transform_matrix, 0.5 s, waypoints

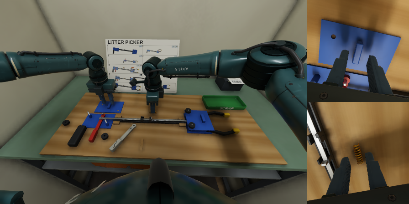R 489 21 48, 0 0 -100, 100 1 0, 25. L 522 249 53, 0 0 -100, 1 -100 0, 31. Base. Head 2 43. Camera 112 3 442, 73 3 -68, 4 -100 0
right matrix: -0.010 1.000 0.000 0.489 1.000 0.010 0.000 0.021 0.000 0.000 -1.000 0.048; gripper: 0.025
left matrix: 1.000 0.005 0.001 0.522 0.005 -1.000 -0.001 0.249 0.001 0.001 -1.000 0.053; gripper: 0.031
base: 0.000 0.000 0.000
head: 0.041 0.751

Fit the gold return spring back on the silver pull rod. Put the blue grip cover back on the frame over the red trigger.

right matrix: -0.010 1.000 -0.001 0.491 1.000 0.010 0.000 0.022 0.000 -0.001 -1.000 0.026; gripper: 0.023
left matrix: 1.000 0.006 0.003 0.523 0.006 -1.000 -0.002 0.249 0.003 0.002 -1.000 0.031; gripper: 0.026
